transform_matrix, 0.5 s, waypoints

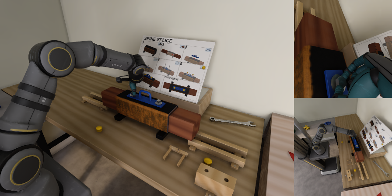R 597 70 951, -1 0 -100, 73 68 0, 6, tips 14 25 90, 15 51 91, 5 37 60. Base. Camera 18 -418 1348, 72 50 -48, 57 -82 -2
matrix: -0.684 0.729 -0.005 0.597 0.729 0.684 0.000 0.070 0.003 -0.004 -1.000 0.951; gripper: 0.006; thumb: 0.014 0.025 0.090; index: 0.015 0.051 0.091; middle: 0.005 0.037 0.060
base: 0.000 0.000 0.000

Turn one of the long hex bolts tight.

matrix: 0.385 0.923 -0.013 0.595 0.923 -0.385 -0.001 0.070 -0.006 -0.012 -1.000 0.953; gripper: 0.000; thumb: 0.015 0.032 0.088; index: 0.016 0.044 0.088; middle: 0.006 0.037 0.056
